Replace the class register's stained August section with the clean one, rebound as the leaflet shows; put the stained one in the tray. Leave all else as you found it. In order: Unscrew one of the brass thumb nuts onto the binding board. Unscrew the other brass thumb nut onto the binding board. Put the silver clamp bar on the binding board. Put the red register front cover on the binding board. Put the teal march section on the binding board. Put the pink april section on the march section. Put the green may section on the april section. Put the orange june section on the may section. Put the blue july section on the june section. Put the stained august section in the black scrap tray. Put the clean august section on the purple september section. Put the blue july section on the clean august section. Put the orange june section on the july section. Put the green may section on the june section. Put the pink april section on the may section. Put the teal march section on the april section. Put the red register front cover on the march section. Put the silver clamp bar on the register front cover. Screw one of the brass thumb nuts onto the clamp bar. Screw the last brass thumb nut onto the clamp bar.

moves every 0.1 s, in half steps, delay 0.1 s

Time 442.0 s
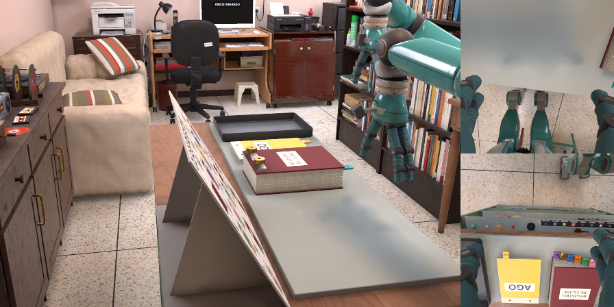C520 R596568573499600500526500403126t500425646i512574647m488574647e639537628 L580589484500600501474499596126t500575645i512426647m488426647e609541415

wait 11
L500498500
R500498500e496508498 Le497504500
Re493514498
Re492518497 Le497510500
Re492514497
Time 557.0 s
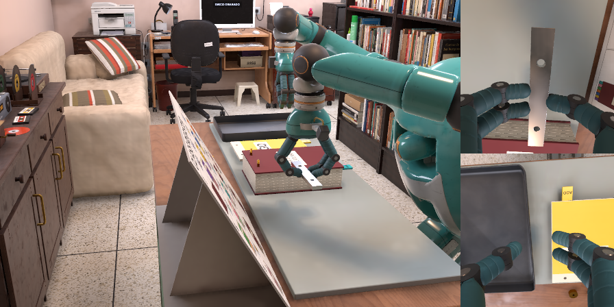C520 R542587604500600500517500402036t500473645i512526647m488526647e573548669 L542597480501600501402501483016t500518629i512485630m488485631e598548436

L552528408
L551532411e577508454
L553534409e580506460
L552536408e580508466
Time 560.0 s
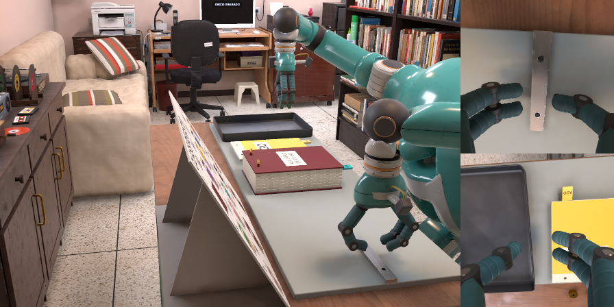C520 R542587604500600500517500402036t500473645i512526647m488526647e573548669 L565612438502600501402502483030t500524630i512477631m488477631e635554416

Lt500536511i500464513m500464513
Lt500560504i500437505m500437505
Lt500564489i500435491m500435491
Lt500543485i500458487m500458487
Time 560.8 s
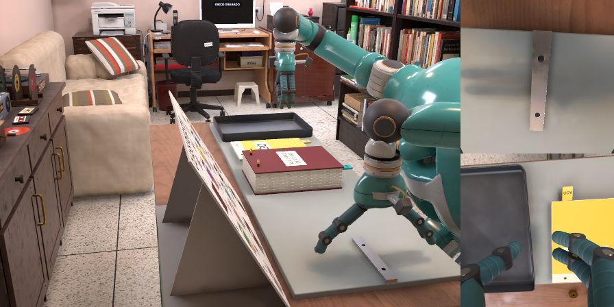C520 R542587604500600500517500402036t500473645i512526647m488526647e573548669 L565612438502600501402502483126t500601626i512399630m488400630e635554416

L500488500i500506504m500506504
L499478499t500495504
L499466499t500499501i500500499m500500499
L497458506500498500500t500497503i500501501m500501501
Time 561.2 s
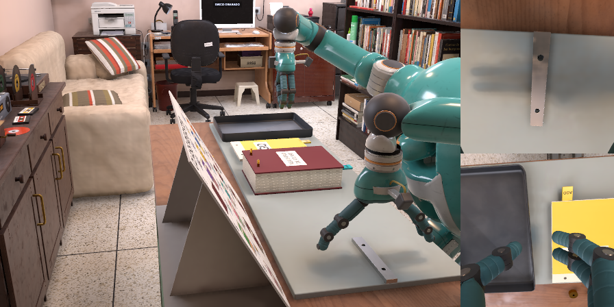C520 R542587604500600500517500402036t500473645i512526647m488526647e573548669 L565609438502600501402502483126t500597630i512405633m488405634e635553417

L488460535499482501500t500498502i500502500m500501500
L478468568499466501500i500503502m500503502e458484513
L468480590500456500500i500501501m500501501e444484518
L465490602500450500500
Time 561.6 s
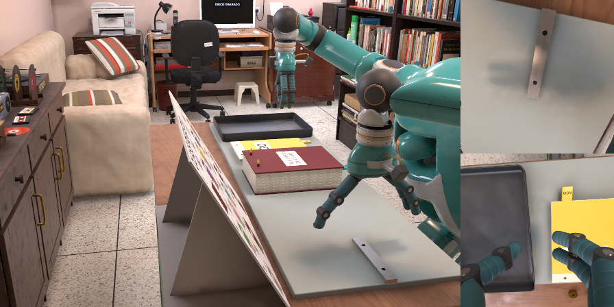C520 R542587604500600500517500401036t500473645i512526647m488526647e573548669 L562601448501600501406501466126t500595632i512407634m488406634e631551418

L463496606500448500500
L463494606501448501500
L465494604501448501500
L466496603500448500500e425486548
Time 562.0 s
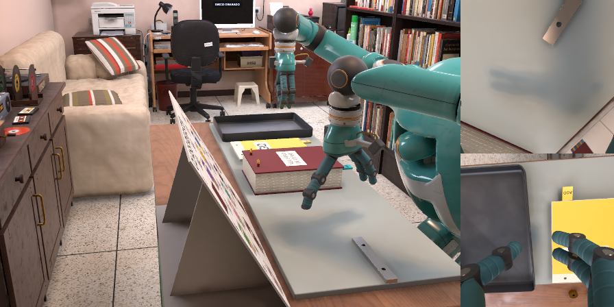C520 R542587604500600500517500402036t500473645i512526647m488526647e573548669 L555600468501600501423502436126t500595632i512406634m488406634e615549425

L465496604500448500500e428478557
L465494604500448503500e430484560
L465494604500448503500e433486566
L465496604500448500500e437484573
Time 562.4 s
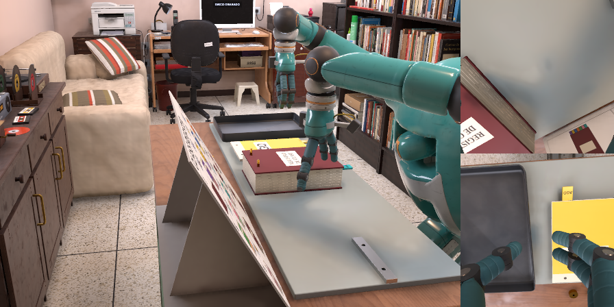C520 R542587604500600500517500402036t500473645i512526647m488526647e573548669 L548598491500600501453501412126t500595632i512406634m488406634e599546437

L465496604500448500500
L466494603501450501500
L468496596501452501500
L470500586500456503500
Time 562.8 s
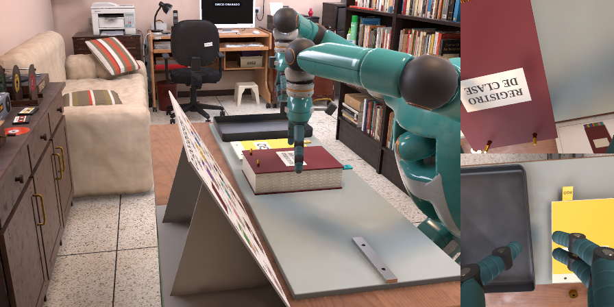C520 R542587604500600500517500402036t500473645i512526647m488526647e573548669 L540597514500600501490501400126t500595632i512406634m488406634e585542455

L478506565500468503500
L486508542501480501500
L493506519500490500500
hold
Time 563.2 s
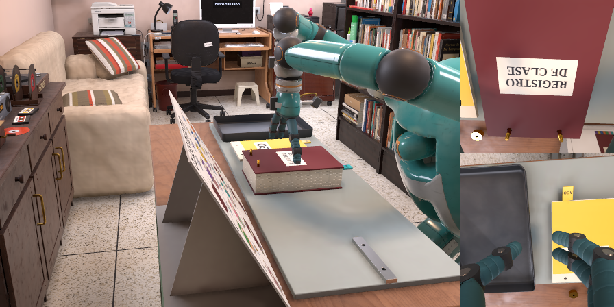C520 R542587604500600500517500402036t500473645i512526647m488526647e573548669 L536598530500600501517501401126t500595632i512406634m488406634e579542468

hold
hold
hold
L500514497503500500500
L500526497
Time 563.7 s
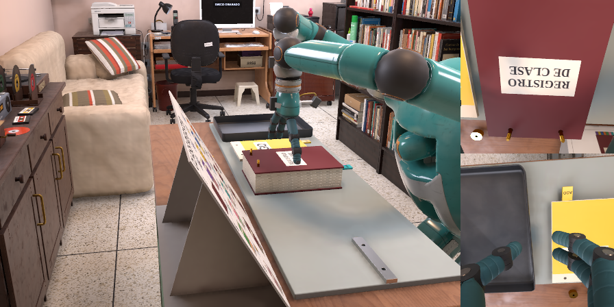C520 R542587604500600500517500402036t500473645i512526647m488526647e573548669 L535598530500600501517501401126t500595632i512406634m488406634e579542469

L500528497503500500500
L500522500
L500514500
hold
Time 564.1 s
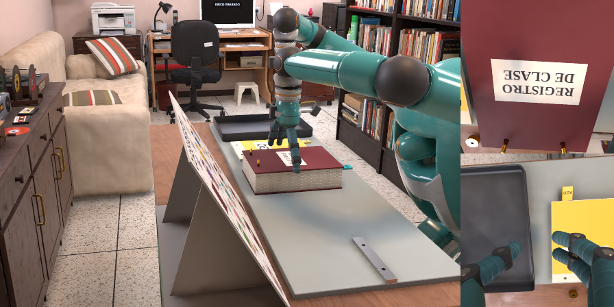C520 R542587604500600500517500402036t500473645i512526647m488526647e573548669 L535604530500600503517503402126t500595632i512406634m488406634e578545467

hold
hold
Lt500492507i500507504m500506504
Lt500488509i500510506m500510506
Lt500487509i500510506m500509506
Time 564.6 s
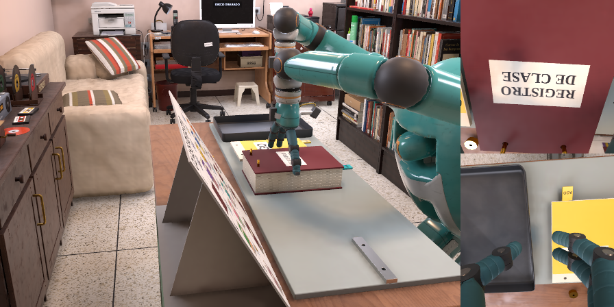C520 R542587604500600500517500401036t500473645i512526647m488526647e573548669 L535604530500600503517503402126t500594633i512407635m488407635e578545467

Lt500486508i500512508m500511507
Lt500499500i500511507m500513507
Lt500497501i500501500m500503501
Lt500491504i500503500m500504501
